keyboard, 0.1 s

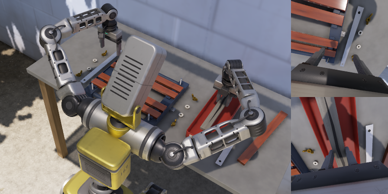R 399 1099 1020, 0 100 0, 83 0 -55, 35. L -127 1038 1293, 0 100 0, -83 0 56, 90. Base. Camera 1992, 3 73 68, 100 -4 0

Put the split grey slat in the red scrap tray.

R> a1 f12 x35
